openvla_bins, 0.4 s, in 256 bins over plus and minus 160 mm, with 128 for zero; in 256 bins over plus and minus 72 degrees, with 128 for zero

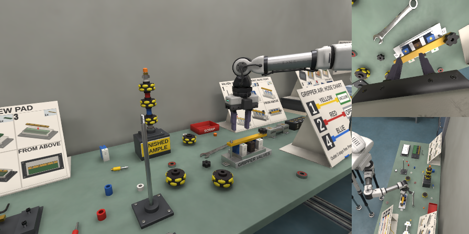R 250 36 738, 5 96 28, 97 -11 20, 45. Base. Camera 1238, -5 -96 -28

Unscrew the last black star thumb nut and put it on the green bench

175 121 145 132 197 148 103 128 128 128
